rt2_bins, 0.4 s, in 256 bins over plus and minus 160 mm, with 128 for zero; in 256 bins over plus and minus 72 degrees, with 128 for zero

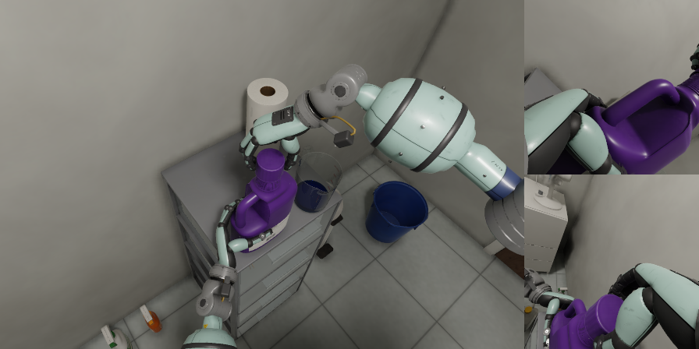R 517 267 307, 1 1 -100, -9 100 1, 51, tips 16 10 124, 24 77 125, 6 76 125, -10 44 55. L 503 285 106, 72 -68 11, -67 -73 -14, 83, tips 14 3 125, 21 -96 125, 4 -95 126, -12 -93 122. Camera 102 260 838, 59 2 -81, 13 -99 6

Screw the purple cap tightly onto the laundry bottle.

0 130 130 126 128 127 128 158 128 128 128 128 128 128 128 128 128 128 128 128 128 128 128 128 128 128 73 130 128 128 128 128 128 128 128 128 128 128 128
